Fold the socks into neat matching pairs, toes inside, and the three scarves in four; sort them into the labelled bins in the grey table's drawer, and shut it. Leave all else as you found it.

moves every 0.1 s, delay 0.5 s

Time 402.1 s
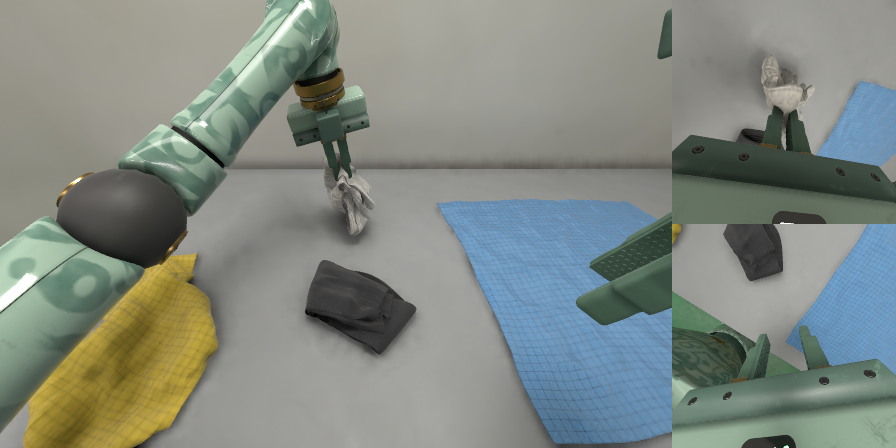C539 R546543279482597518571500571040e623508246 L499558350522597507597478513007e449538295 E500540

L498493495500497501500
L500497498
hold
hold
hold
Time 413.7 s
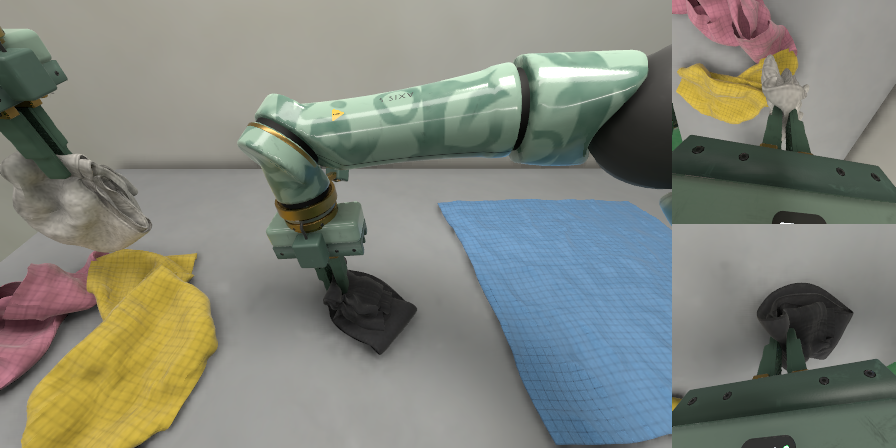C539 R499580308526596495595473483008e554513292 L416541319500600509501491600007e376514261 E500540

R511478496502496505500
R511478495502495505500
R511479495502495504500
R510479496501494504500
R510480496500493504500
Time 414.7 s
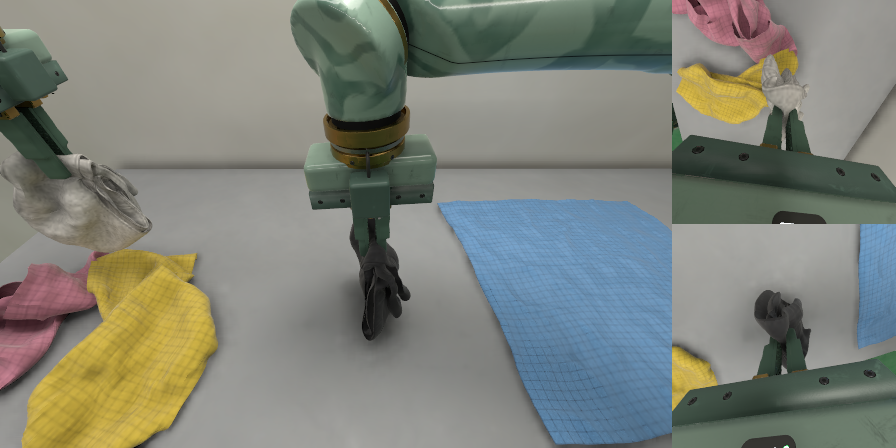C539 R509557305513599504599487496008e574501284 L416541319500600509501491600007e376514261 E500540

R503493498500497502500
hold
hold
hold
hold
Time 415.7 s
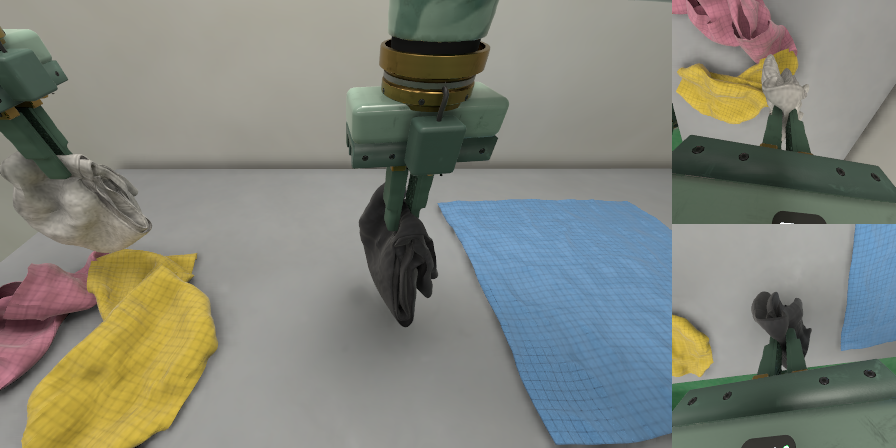C539 R514547303504600505600495509008e581499280 L416541319500600509501491600007e376514261 E500540

B500497500
B500496500
B499496500
B499495500
B499494500
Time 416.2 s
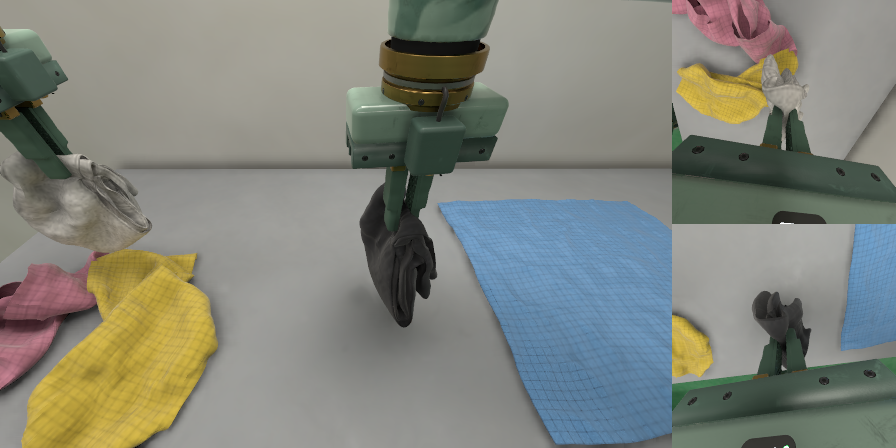C539 R514548303504600505600495509008e582499280 L416541319500600509501491600007e376514261 E500540

B499493500
B499492500
B500492500
B500491500
B499491499
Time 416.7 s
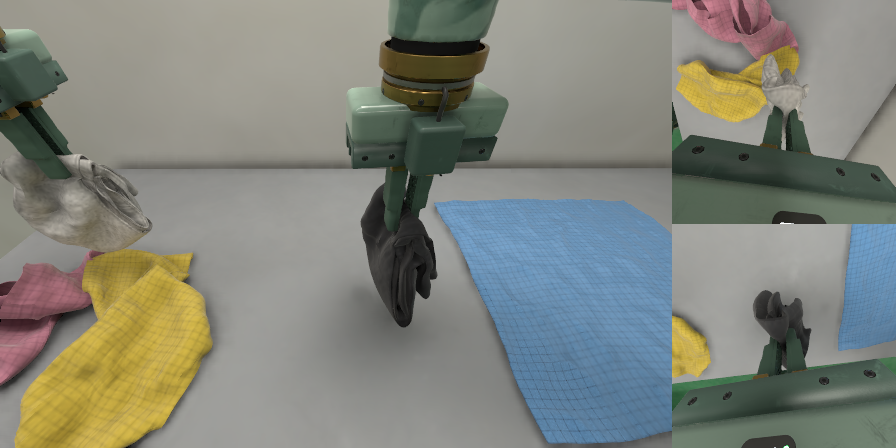C539 R514547303504600505600495509008e582499280 L416541319500600509501491600007e377514261 E500540

B499490500
B499490500
B499490500
B499490499
B499489500
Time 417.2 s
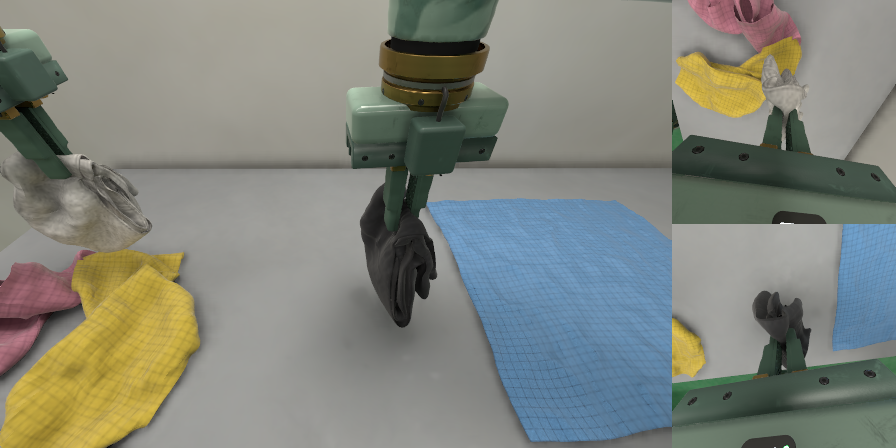C539 R514548303504600505600495509008e582499280 L416541319500600509501491600007e377514261 E500540

B499489500
B499490500
B499490500
B499490500
B499491500
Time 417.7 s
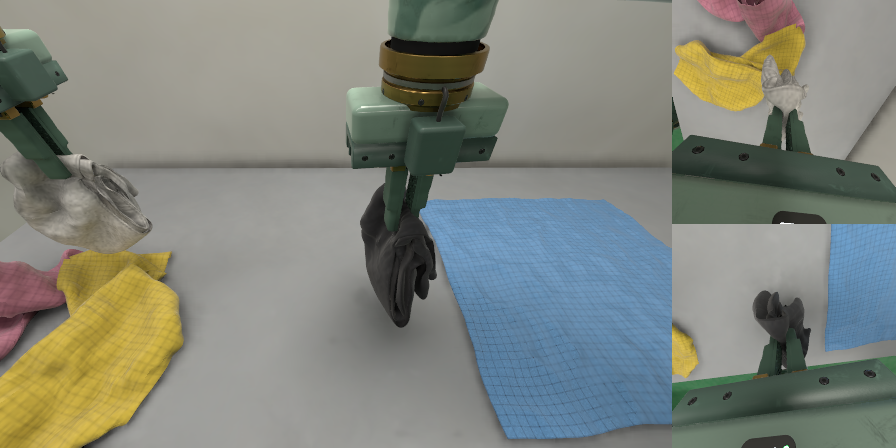C539 R514548303504600505600495509008e582499280 L416541319500600509501491600007e377514261 E500540

B499491500
B499492500
B499492500
B499493499
B499494500
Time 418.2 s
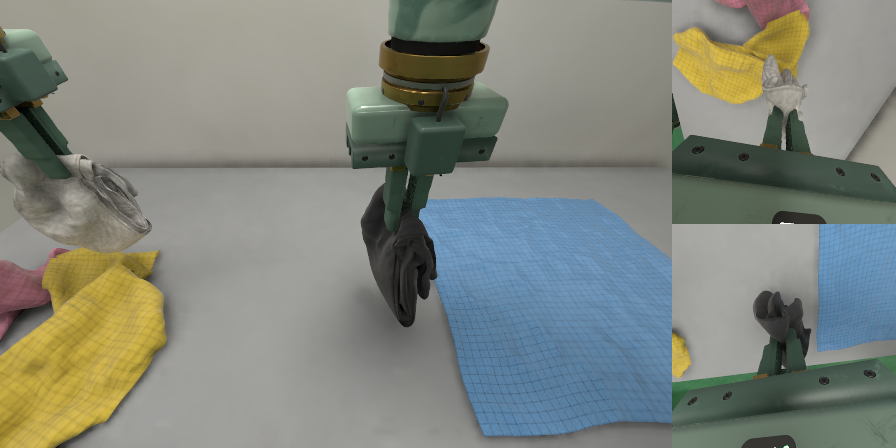C539 R514548303504600505600495509008e582499280 L416541319500600509501491600007e377514261 E500540

B500495500
R500499499 B500495500
B500496500
hold
B499499500
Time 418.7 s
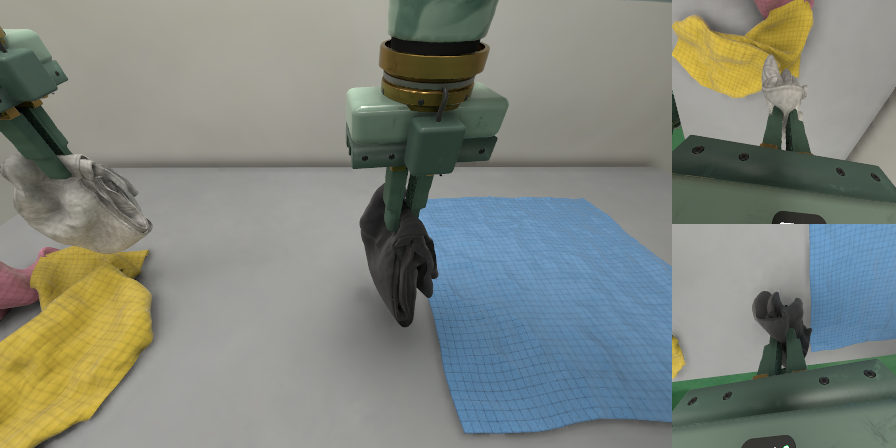C539 R514548303504600505600495509008e581499280 L416541319500600509501491600007e376514261 E500540

B499499500
B499494500
B499484499
B498471499
B496460499
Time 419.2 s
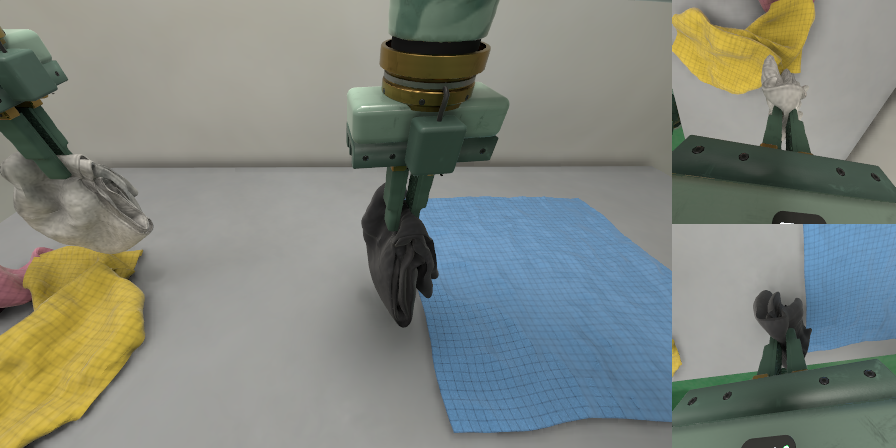C539 R514547303504600505600495509008e581499280 L416541319500600509501491600007e376514261 E500540

B495452500
B494445500
B494440499
B494438499
B494439499
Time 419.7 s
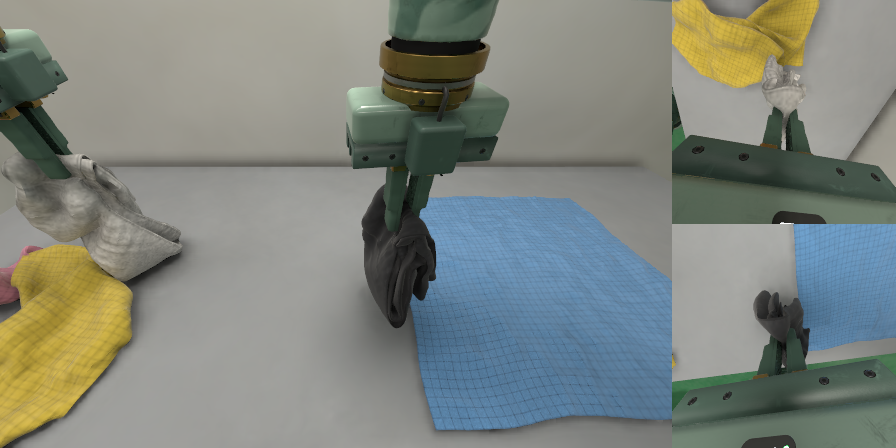C539 R514547303505600505599495509008e584499279 L416541319500600509501491600007e379514261 E500540

B494442499
B495448499
B496456499
B497466499
B497478500
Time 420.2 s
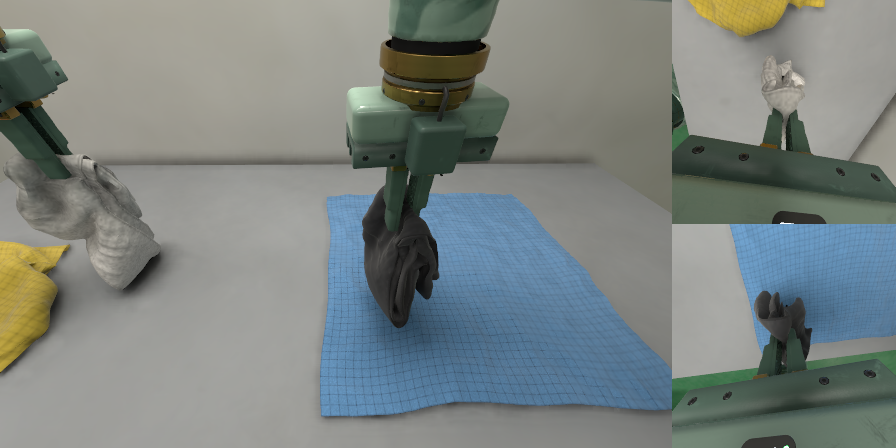C539 R514547303504600505600495509008e585499279 L416541319500600509501491600007e379514261 E500540

B499490500
L498500499
hold
B499499500
B499498500
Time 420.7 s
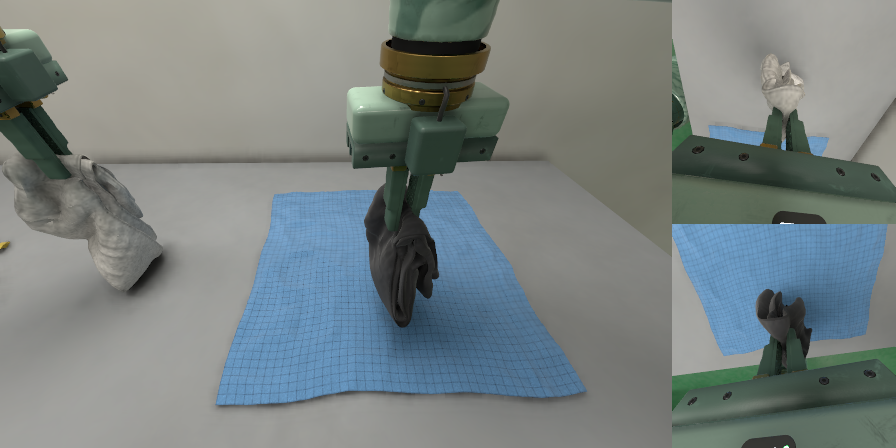C539 R514548303504600505600496509008e582499280 L416540319499600509501491600007e376514261 E500540

B500497500
B500497500
B500496500
B499495500
B499495500
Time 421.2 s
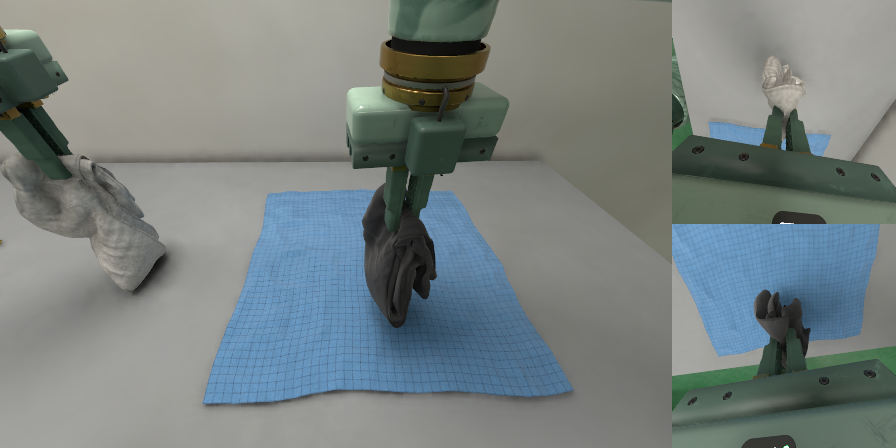C539 R514547303504600505600495509008e582499280 L416541319500600509501491600007e376514261 E500540

B500495500
B500494500
B499493500
B499493500
B499493500
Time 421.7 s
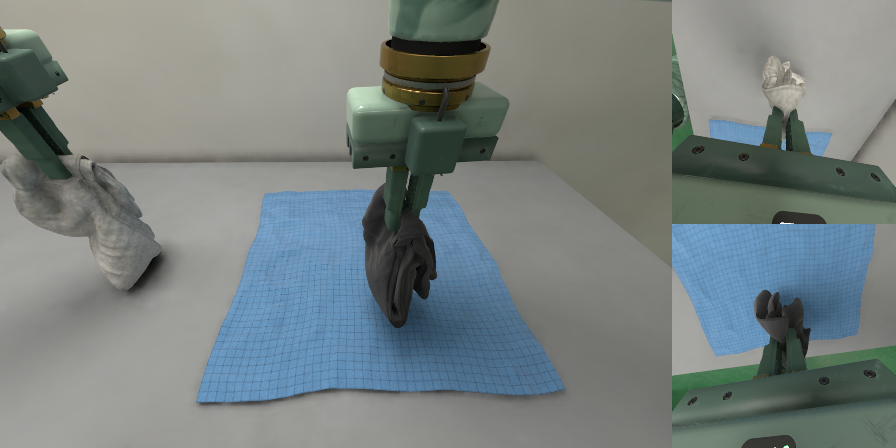C539 R514547303504600505600495509008e582499280 L416541319500600509501491600007e376514261 E500540

B499492500
B499491500
B499491499
B499491499
B499491500
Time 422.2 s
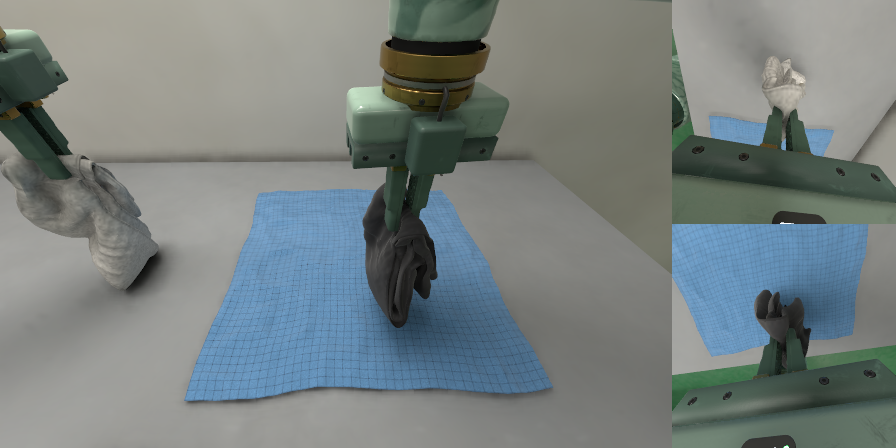C539 R514547303504600505600495509008e582499280 L416541319500600509501491600007e377514261 E500540

B499491500
B499490500
B499490500
B499490500
B499489500
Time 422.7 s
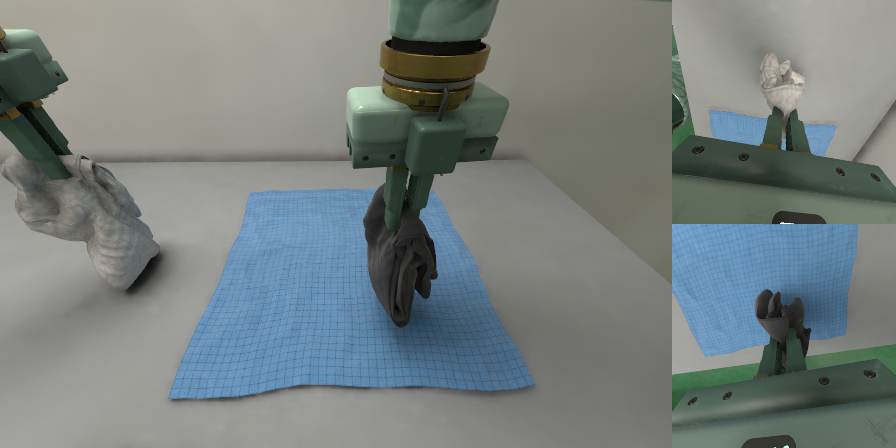C539 R514547303504600505600495509008e582499280 L416541319500600509501491600007e377514261 E500540

B499489500
B499489500
B499489500
B499489500
B499490499
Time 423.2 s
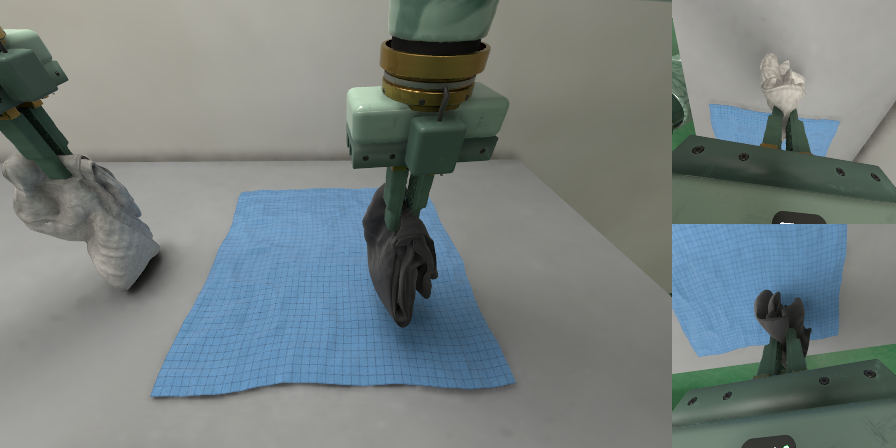C539 R514547303504600505600495509008e582499280 L416541319500600509501491600007e377514261 E500540

B499490499
B499489500
B499489500
B499490500
B499490500
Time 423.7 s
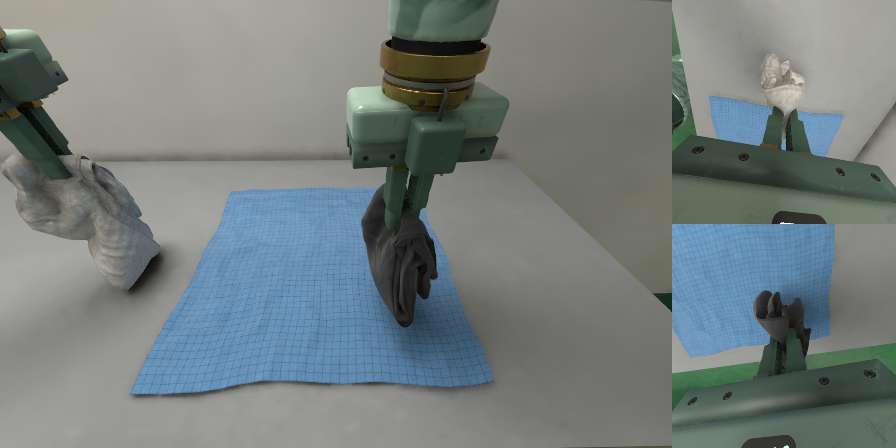C539 R514547303504600505600495509008e582499280 L416541319500600509501491600007e377514261 E500540

B499490500
B499491500
B499491500
B499491500
B499491500
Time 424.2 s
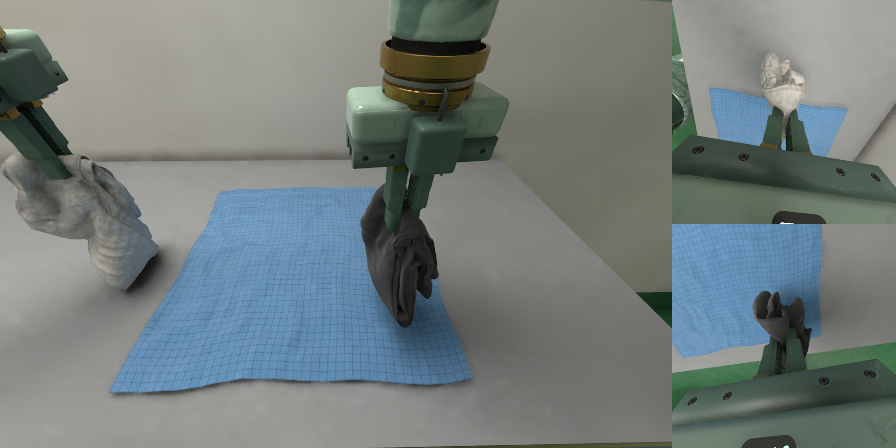C539 R514547303504600505600495509008e582499280 L416541319500600509501491600007e377514261 E500540

B500492500
B500493500
B499493500
B499493500
B499494499
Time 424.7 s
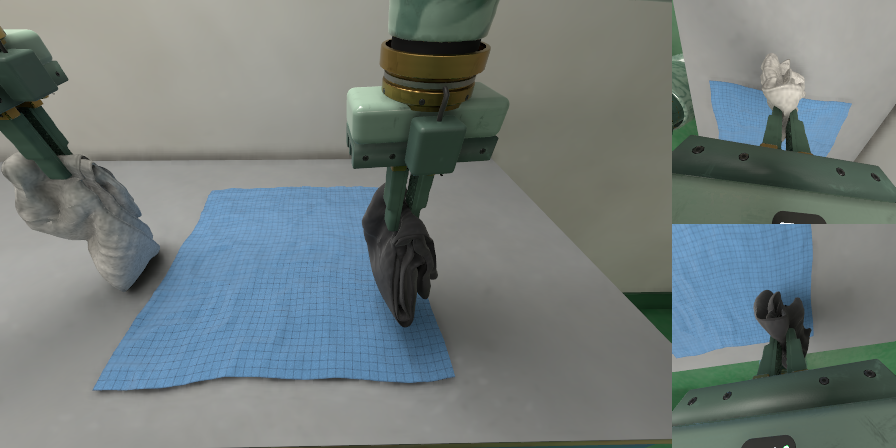C539 R514547303504600505600495509008e582499280 L416541319500600509501491600007e377514261 E500540

B499494499
B500495500
B500495500
B500496500
B499497500
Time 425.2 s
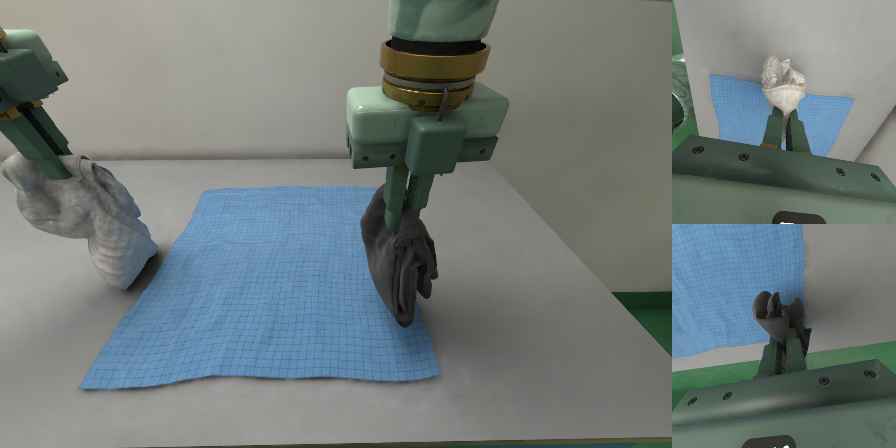C539 R514547303504600505600495509008e582499280 L416541319500600509501491600007e376514261 E500540

B499497500
hold
B500498500
hold
hold
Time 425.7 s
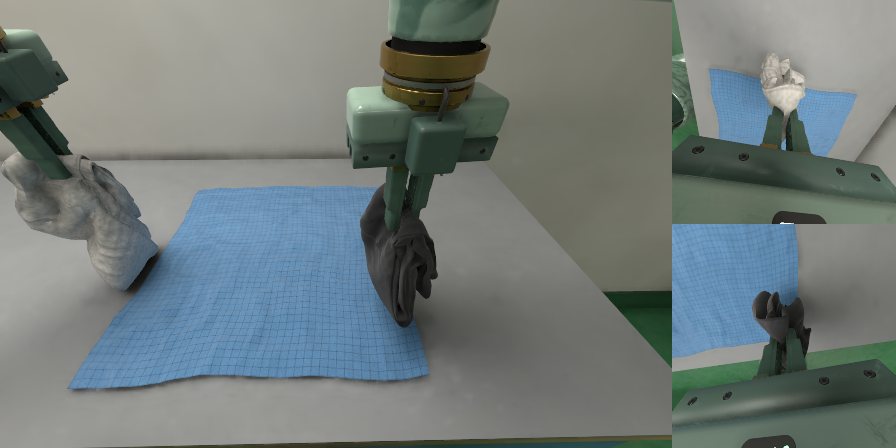C539 R514547303504600505600495509008e581499280 L416541319500600509501491600007e376514261 E500540

B500493500
B498481500
B497468500
B496457499
B495449499
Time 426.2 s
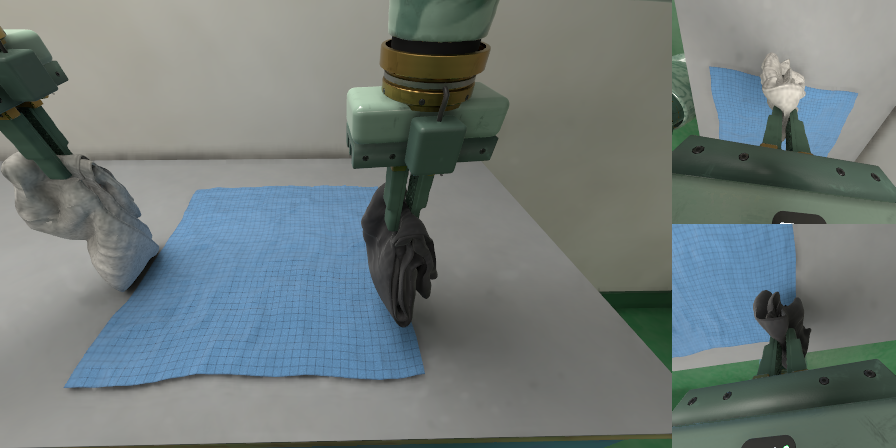C539 R514547303504600505600495509008e581499280 L416541319500600509501491600007e376514261 E500540

B494443499
B494439499
B494440499
B494444499
B495450499
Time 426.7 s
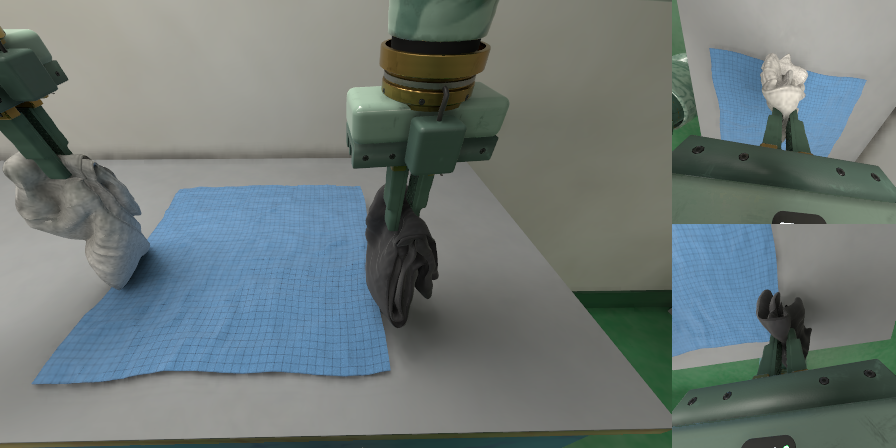C539 R514547303505600505600495509008e585499280 L416541319500600509501491600007e380514261 E500540

B496459500
B497471500
B498484500
hold
hold
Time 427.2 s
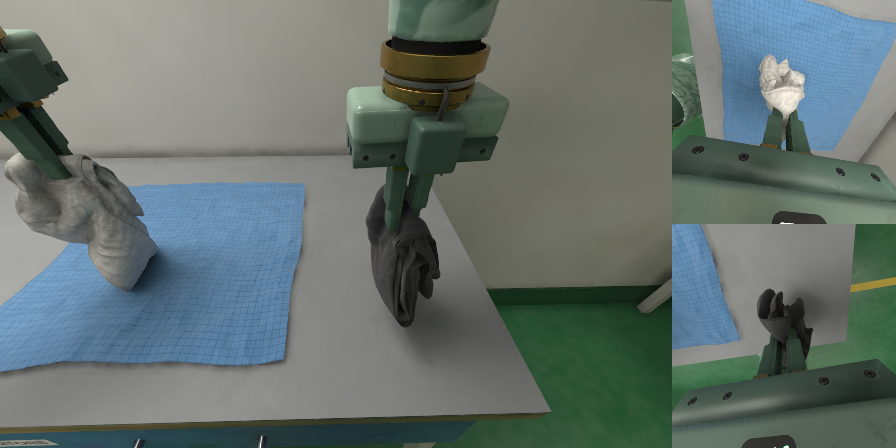C539 R514547303504600505600495509008e584499280 L416541319500600509501491600007e379514261 E500540

hold
hold
hold
hold
hold
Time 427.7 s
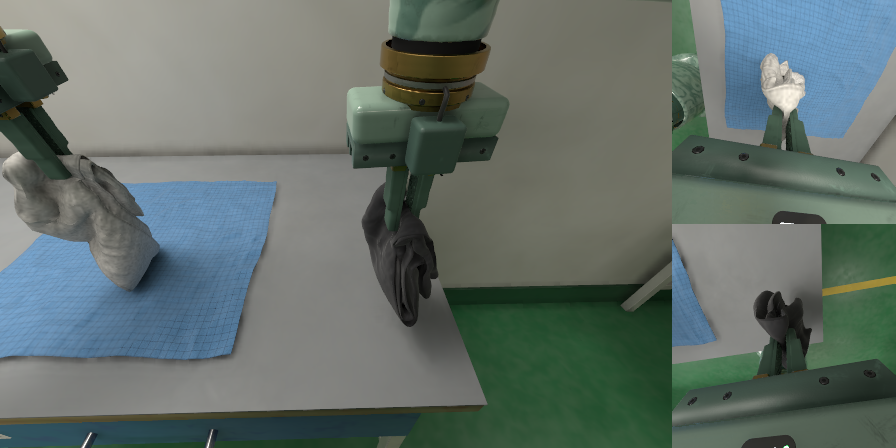C539 R514547303504600505600495509008e581499280 L416541319500600509501491600007e376514261 E500540

E500503
E500517
E500535
E500542
E500532
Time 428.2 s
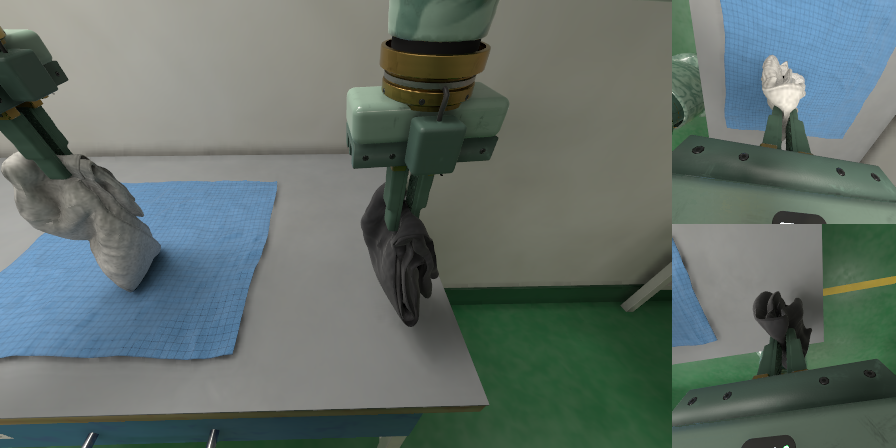C539 R514547303504600505600495509008e581499280 L416541319500600509501491600007e376514261 E500540

hold
hold
hold
hold
hold
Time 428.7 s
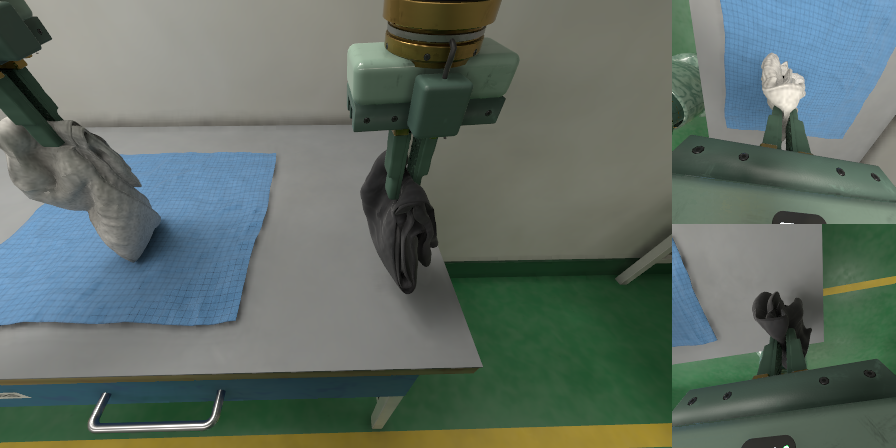C547 R514544305504600505600495509008e581496281 L416538321500600509501491600007e376511263 E500548

hold
hold
E501500
E515496
E542489
